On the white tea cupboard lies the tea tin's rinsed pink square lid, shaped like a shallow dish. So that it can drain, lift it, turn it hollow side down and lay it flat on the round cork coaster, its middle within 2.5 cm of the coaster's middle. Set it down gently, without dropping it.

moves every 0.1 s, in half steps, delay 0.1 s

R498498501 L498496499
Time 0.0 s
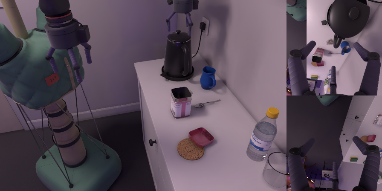C538 R446582387500600500556500583102e370480404 L537600493500600500556500583102e465499525

R502498499501498498500 L497496490499506498500
R508498500500498494500 L499494473498516494500
R516498498501496489500 L502492452497526490500
R522498496502494485500 L503488433496536486500
R526498497504492483500 L504488420498542484500
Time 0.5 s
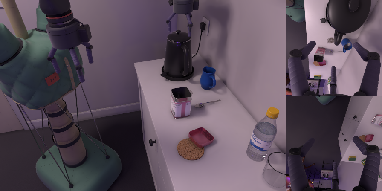C538 R448582387504600501554497584102e369480404 L538599487504600499565498576102e464499522

R530498496506492482500 L503488415497546482500
R531498498506490482500 L504488412497546482500
R532500498506490482500 L504486410495546483500
R532500498505490480500 L504488410495546483500
R532500496505492480500 L504488410495546483500
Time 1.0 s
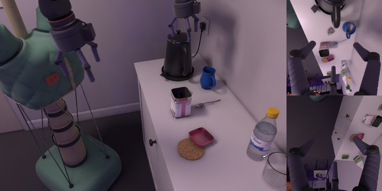C538 R454583387515599505548488587102e370480403 L539598472514599495584492554102e464498517

R532500496505492480500 L504490410495546483500
R532500496503492481500 L506490410495546483500
R532500496504492483500 L503490408495546483500
R532500496504492483500 L505492408495546483500
R532500496506492482500 L503492408495546483500
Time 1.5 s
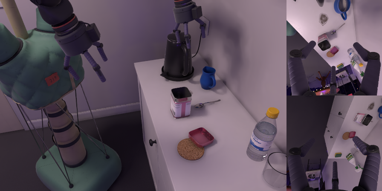C538 R461583386527596509541480589102e370482401 L541596453522597486595482525102e464499510

R532502496505492480500 L504496410495548483500
R532502496505492480500 L504494410495548483500
R532502496503492481500 L504496412495546483500
R532502496503492481500 L502498413495546483500
R532502496503492481500 L505500414495546483500
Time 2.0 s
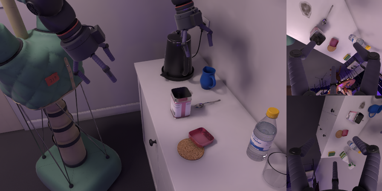C538 R468584385539591514533472590102e372484399 L542596435527593476595471494102e464502502

R532504496506492482500 L503502417495546483500
R532504496506490482500 L504504418494546483500
R532504496506490482500 L504506420494546483500
R532502496503492481500 L505508422495546483500
R532502498503492481500 L505510424495546483500
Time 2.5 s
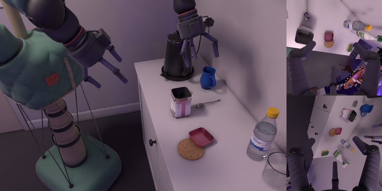C538 R475586384549585520523465591102e374487396 L544598418528589464585460465102e466508495

R532502498503492481500 L504512427495546483500
R532502496505492480500 L503516431495546483500
R532504496506492482500 L503518433495546483500
R530504496506492482500 L505520439495546483500
R529504499504492483500 L504520445495544483500
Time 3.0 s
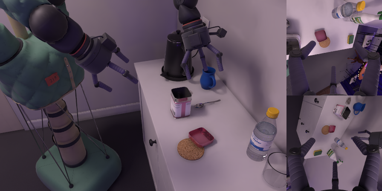C538 R482587383558577526513460591102e377491393 L545601403525585454564450442102e468517487

R525502500502494485500 L505520455494538485500
R520500499503494487500 L504516466495530489500
R513500501502496491500 L502510477496520493500
R506498500
hold
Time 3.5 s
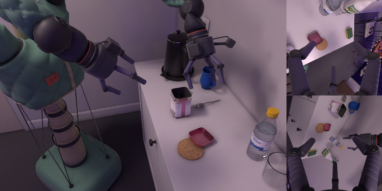C538 R487588383563571530505457590102e380495391 L547605395520582446545444431102e470527482

L498496501499502498500
L497496503
hold
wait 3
R497496503 L497494503
R497494503 L495492505
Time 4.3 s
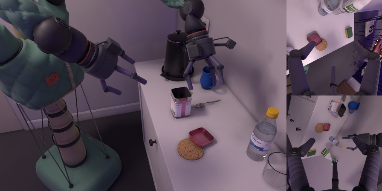C538 R487588382563571530505457590102e380495391 L546605394520582446543443430102e471528482

hold
R497494503
hold
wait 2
R499500502 L498500501
R499506502e507514496 L498506501e502522493
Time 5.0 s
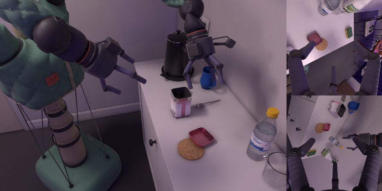C538 R487587383563571530505457590102e380495391 L546605395520582446543443430102e470527482

R499518502e507526496 L499518502e502534493
R499534502e505540497 L497532503e503546495
R498546501e505554497 L497546503e503560495
R498558501e507566496 L499558502e503570495
R499568502e509570496 L496568501e502576493
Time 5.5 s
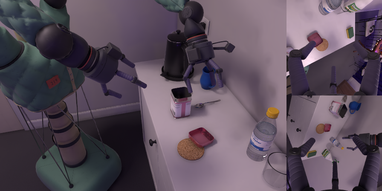C538 R487592383563571530505457590102e380499391 L546610395520582446543443430102e471532482

R499560502e507566496 L499560502e502570493
R499556502e507562496 L497554503e503566495
R498550501e505560497 L499548502e503566495
R496556501e505564497 L497556503e503570495
R499558502e506566498 L498558501e502572493
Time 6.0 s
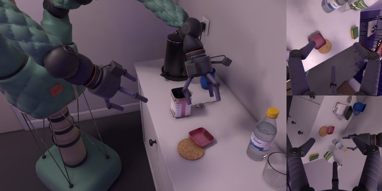C538 R487605383563571530505457590102e381511390 L546623395520582446543443430102e471544482

R499554502e506562498 L498554501e502568493
R499548502e506558498 L498548501e501564496
R498548501e503558497 L497548503e501564496
R497554503e505562497 L497554503e501568496
R498554501e506564498 L497554503e501568496
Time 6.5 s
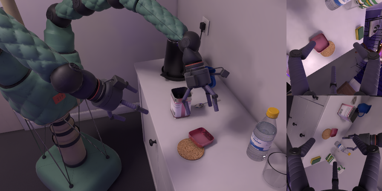C538 R487617383563571530505457590102e381523390 L546634395520582446543443430102e471555482

R499548502e504558499 L498548501e501564496
R498550501e506560498 L499550502e501564496
R499546502e505554497 L499544502e501560496
R499550502e505558497 L497550503e503562495
R498546501e504558499 L499544502e503560497
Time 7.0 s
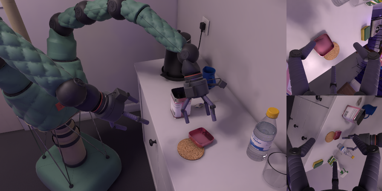C538 R487628383563571530505457590102e381534390 L546645395520582446543443430102e471566482

R499540502e501556502 L496540501e499560496
R498526501e500542500 L498528501e499548496
R499512502
hold
hold
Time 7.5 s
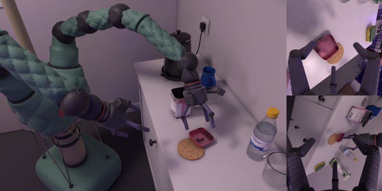C538 R487635383564571530505457590102e380542391 L546653395520582446543443430102e471575482

hold
L498500501
L502510493
R498498501 L506522484499500502500
L510532477
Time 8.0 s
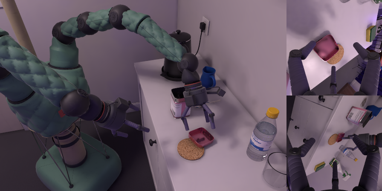C538 R487635383563571530505457590102e380543391 L547654394520582446543443430102e471576482

L512536474499500502500
L509534477
L507530480
L504522484
L501518489500500500483
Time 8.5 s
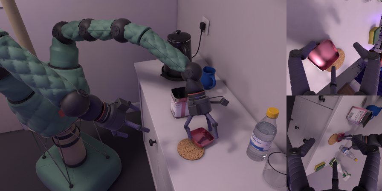C538 R487636383563571530505457590102e380543391 L549661389519582446544444430102e471588476

L498510494
L499504496
hold
hold
L497498503
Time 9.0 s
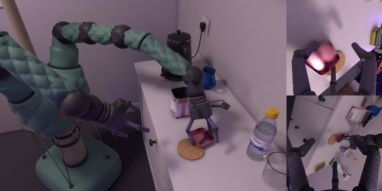C538 R487636383563571530505457590102e380543391 L550663387518582446544444430095e471594474

hold
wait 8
R515498500502496491500 L493476504494498508500
R533500500504492483500 L489456505488498516500
R551506499508488473500 L485430506479496524500
R562510498508484467500 L479420507475494531500
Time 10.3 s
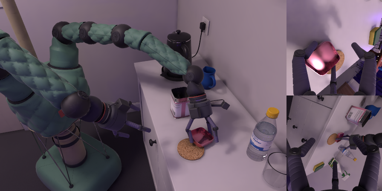C538 R489636383565569532502456590102e381544390 L549662387516581444547444432095e471592475

R566512499509482463500 L471422508472494536500
R568512499508482459500 L466428511471494539500
R566510501510482458500 L464436511471494539500
R566512506510482458500 L462440514470494537500
R565512510510482458500 L460446512471494539500
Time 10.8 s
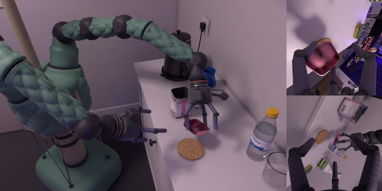C538 R502639382575549544480453586102e390558385 L544647388501571430563445445095e473584481

R563512513510482458500 L460450512471494539500
R560510515510484460500 L464452511472494536500
R553508515509484465500 L468452510474496534500
R543506516508488469500 L476458510478496528500
R533504514506490476500 L481466507483496521500
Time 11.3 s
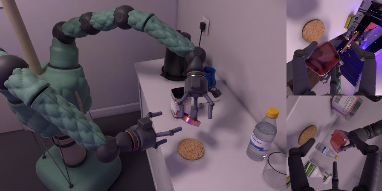C538 R516642385578522558455456578102e403581383 L537637391488553416579454459095e475577490

R519500510504494484500 L487478505489498513500
R508498506 L492486502
hold
hold
hold
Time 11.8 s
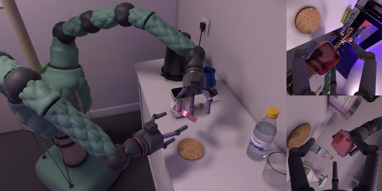C538 R520642386578514561448458575102e406587383 L535634391485547413583458463095e475576491

hold
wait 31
R509498512499500498500
R522500521499502498500
R533502531
R535502532499502498500
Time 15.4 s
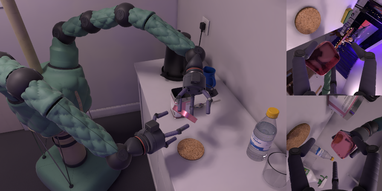C538 R523643389578514561449459575102e407588385 L535634391485547413583458463095e475576491

R533502531
R530502527
R522500521
R516500514499500498483
R511498510
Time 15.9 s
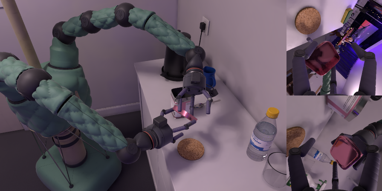C538 R528644394578513561449459575102e411591388 L535634391485547413583458463095e475576491

hold
hold
hold
hold
hold
hold
hold
hold
hold
hold
L496496501
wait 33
L496496501500500500510
hold
hold
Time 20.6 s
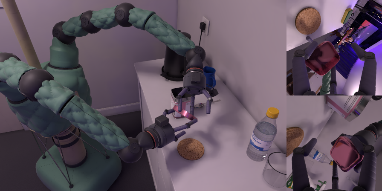C538 R530644394579513561448460575095e412592389 L535634391485547413583458463095e475576491

hold
R499496502 L496496501
hold
L497496503
L500488516
L503478534
